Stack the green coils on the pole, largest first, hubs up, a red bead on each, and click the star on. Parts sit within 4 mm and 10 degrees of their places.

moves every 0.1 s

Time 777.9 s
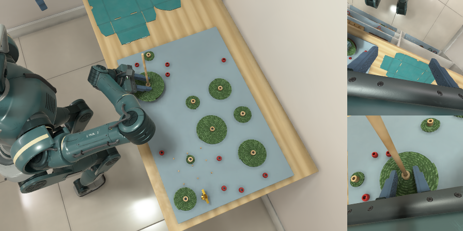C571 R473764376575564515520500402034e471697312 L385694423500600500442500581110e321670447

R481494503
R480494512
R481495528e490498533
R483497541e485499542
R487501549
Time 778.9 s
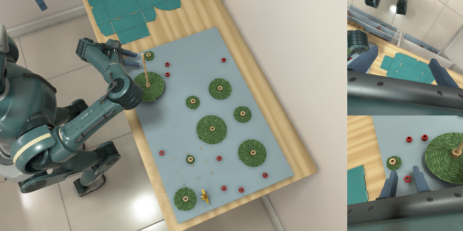C571 R461763403575564515519500402034e461700339 L385694423500600500442500581110e321670447

hold
hold
R500505500500501500494
R500510500
R500515500500500500500
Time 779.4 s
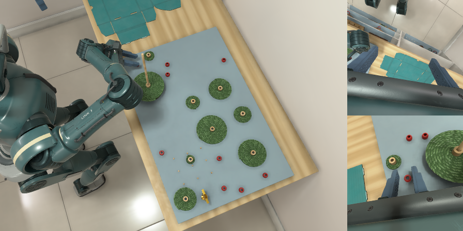C571 R461765403576564514519500402028e461701340 L385694423500600500442500581110e321670447

R500516500
R500513500
R500509500
R500506500
hold
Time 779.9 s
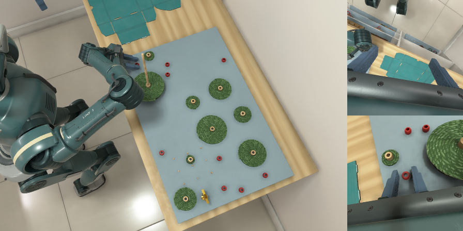C571 R461771403576564515519500402028e461705341 L385694423500600500442500581110e321670447

R500501500
R499500500500500500472
hold
R500500500
hold
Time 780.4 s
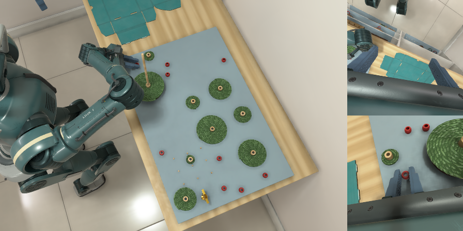C571 R461771403576564515519500402018e461705341 L385694423500600500442500581110e321670447

hold
hold
R500492500
R500482500
R501467498e498478491
R502455496
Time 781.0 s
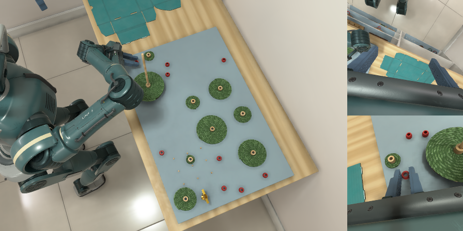C571 R461764403576564515519500402018e461701339 L385694423500600499442500581110e321670447

R504446492
R506445488
R507446485
R508447483
R509447482
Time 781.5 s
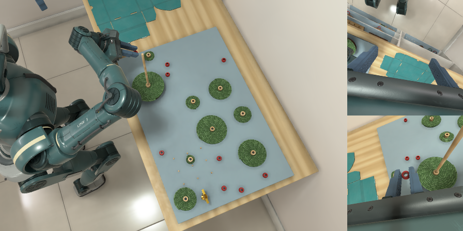C571 R463736396575564515519500402018e461686326 L385694423500600499442500581110e321670447

R510447482e496477470
R510447481e494477470
R510448479e489473467
R512452476e489476466
R513457474
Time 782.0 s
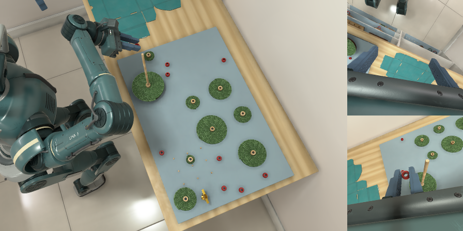C571 R469709385575565515520500402018e458674309 L385694423500600499442500581110e321670447

R513470475
R511485478
R507499486
R503507493
R501510498
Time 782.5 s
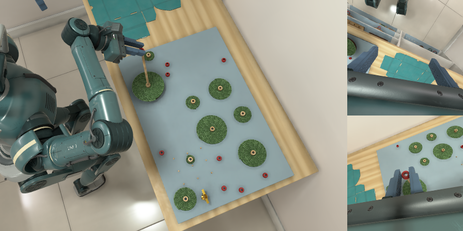C571 R473702376575565515520500402018e459674298 L385694422500600499442500581110e321670447

R501509500
R500508500
R500507500
R500505500
hold
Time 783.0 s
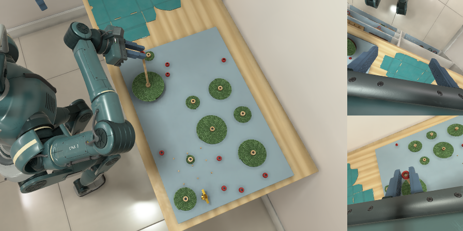C571 R473706376575565515520500402018e460675298 L385694423500600499442500581110e321670447

hold
hold
R500507500
R500516500
R500530500
R500542500e508511505
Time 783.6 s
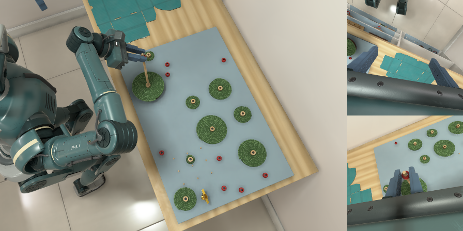C571 R473712376575564515519500402018e461677299 L385694423500600500442500581110e321670447

R500550500e509514508
R500553500500500500500e510517511
R500554500e511520513
R500554501e511521515
R500553500e510522516
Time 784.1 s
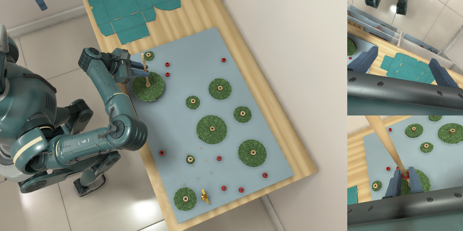C571 R474740376576564515519500402018e467686305 L385694423500600500442500581110e321670447

R499551500e509522516
R499542500
R500531500
R500520500
R500512500
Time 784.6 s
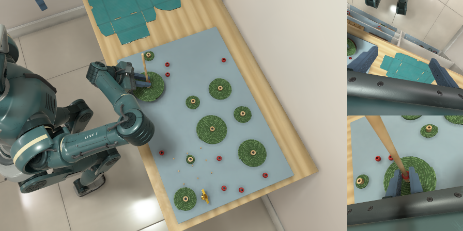C571 R474759376576564515519500402018e470696311 L385694423500600500442500581110e321670447

R500507500
R500504500500500500517
hold
hold
hold
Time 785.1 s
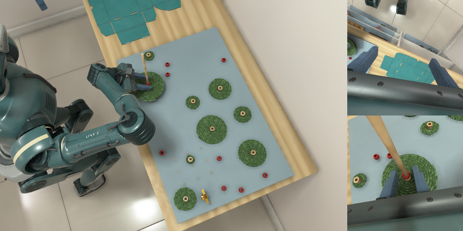C571 R474762376576564515519500402035e471697312 L385694423500600500442500581110e321670447

hold
hold
R493497498
R486494496
R484491492
R487492486
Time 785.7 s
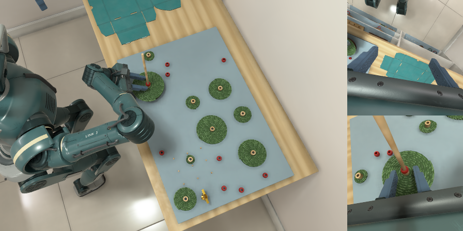C571 R469760375576564515519500402035e470696312 L385694423500600499442500581110e321670447

R497494477e500493481
R510498469e502496465
R525501464e504503448
R535504462e502510437
R542505463e497513434
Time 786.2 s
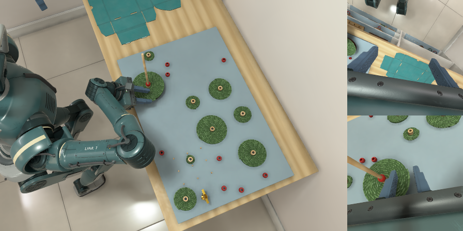C571 R477759359576564515519500402035e471696291 L385694423500600499442500581110e321670447

R546506467
R549505473e492524445
R551505476e490526454
R553504479e490523464
R554503481e491523472
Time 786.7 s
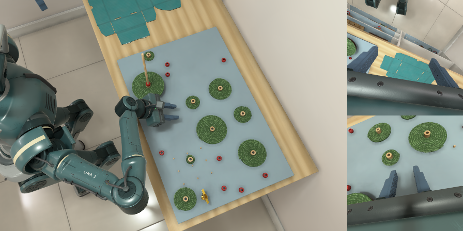C571 R502762344575564514519500402035e467707264 L385694423500600499442500581110e321670447

R553502481
R553502480
R551501481
R547501482
R536500486
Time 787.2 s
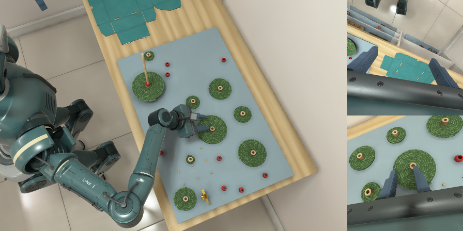C571 R529763334575565515519500402035e464713257 L385694423500600499442500581110e321670447

R524500491
R511500496
hold
hold
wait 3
R499500501
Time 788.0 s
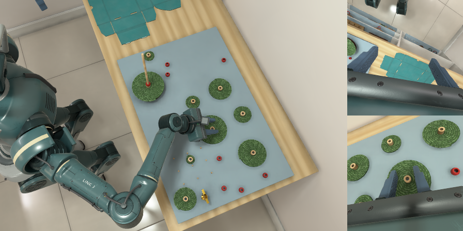C571 R536763332575564515519500402035e464714256 L385694423500600500442500581110e321670447

hold
hold
hold
R500507500500500500494
R500514501e502500503
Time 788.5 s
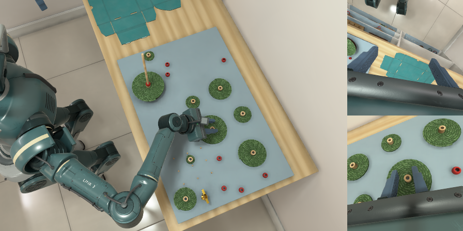C571 R535765332575564515519500402029e464714257 L385694423500600500442500581110e321670447

R500517500e502501503
R500513500e502502503
R500510500e501502501
R500506500
R500503500
